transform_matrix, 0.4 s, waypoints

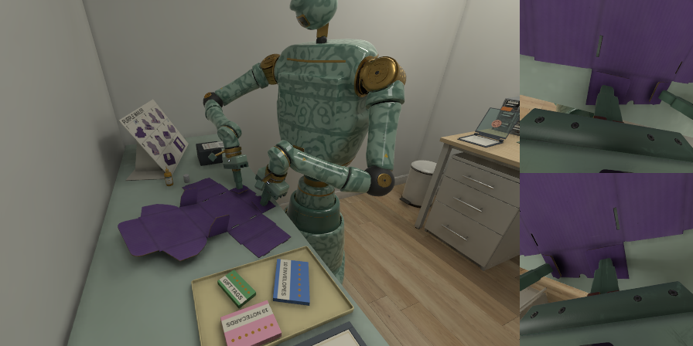R 387 -90 823, 8 33 -94, -1 -94 -33, 0. L 389 60 825, 7 -33 -94, -1 -94 33, 0. Base. Camera 865 596 1314, -58 -67 -46, -76 65 -1
right matrix: 0.997 -0.008 0.081 0.387 -0.035 -0.943 0.330 -0.090 0.074 -0.332 -0.940 0.823; gripper: 0.000
left matrix: 0.998 -0.005 0.065 0.389 0.017 -0.943 -0.332 0.060 0.063 0.333 -0.941 0.825; gripper: 0.000
base: 0.000 0.000 0.000

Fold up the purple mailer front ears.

right matrix: 0.974 0.002 0.228 0.371 -0.027 -0.992 0.121 -0.102 0.226 -0.124 -0.966 0.881
left matrix: 0.977 -0.014 0.214 0.372 0.012 -0.993 -0.119 0.080 0.214 0.119 -0.970 0.883
